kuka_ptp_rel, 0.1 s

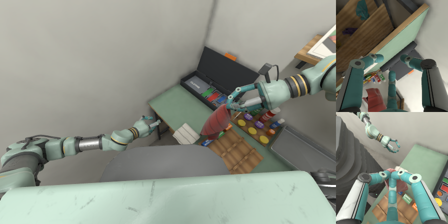R joints 13 72 5 132 143 -88 123, 334 -237 1160, 14 76 -64, 67 -55 -50, 0, tips 0 -11 144, 6 3 142, -4 4 142. L joints 41 46 -91 122 0 -50 -23, 431 59 884, 63 -56 -53, 75 63 22, 44, tips 0 30 147, 26 -15 146, -26 -15 146. Torso joints 468. Base. Head -3 56. Camera 95 -5 1492, 55 -3 -83, -5 -100 0

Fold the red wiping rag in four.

R: GRIP(18.1)
L: GRIP(44.3)
